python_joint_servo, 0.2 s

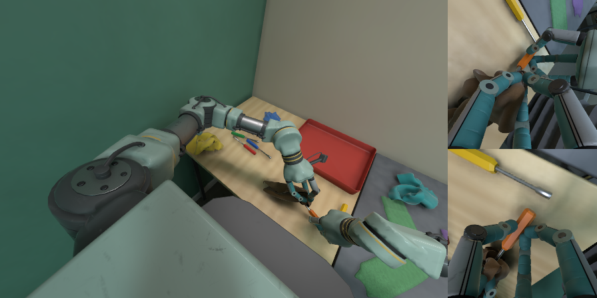R joints 84 39 -114 135 -158 83 95, 396 -123 39, 31 15 -94, -93 23 -27, 10, tips 0 -16 145, 5 10 143, -7 9 143. L joints 71 30 -87 107 -103 60 -48, 422 -44 94, -13 -66 -75, -14 -73 67, 2, tips 0 9 148, 8 -4 148, -7 -5 148. Torso joints 369. Base. Camera 85 49 598, 49 41 -77, 64 -77 0
right.servo_j([1.465, 0.674, -1.986, 2.353, -2.764, 1.451, 1.660])
right.gripper.move(0.010)
right.move_thumb(0.000, -0.016, 0.145)
right.move_index(0.005, 0.010, 0.143)
right.move_middle(-0.007, 0.009, 0.143)
left.servo_j([1.245, 0.526, -1.518, 1.864, -1.795, 1.043, -0.837])
left.gripper.move(0.002)
left.move_thumb(0.000, 0.009, 0.148)
left.move_index(0.008, -0.004, 0.148)
left.move_middle(-0.007, -0.005, 0.148)
torso.move(0.369)
base.move(0.000, 0.000, 0.000)

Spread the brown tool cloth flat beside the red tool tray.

right.servo_j([1.466, 0.672, -1.987, 2.352, -2.763, 1.452, 1.659])
right.gripper.move(0.000)
right.move_thumb(0.000, -0.002, 0.138)
right.move_index(-0.006, -0.003, 0.134)
right.move_middle(0.004, -0.002, 0.135)
left.servo_j([1.254, 0.514, -1.515, 1.868, -1.801, 1.047, -0.818])
left.gripper.move(0.028)
left.move_thumb(0.000, -0.015, 0.132)
left.move_index(-0.022, 0.013, 0.124)
left.move_middle(0.023, 0.013, 0.123)
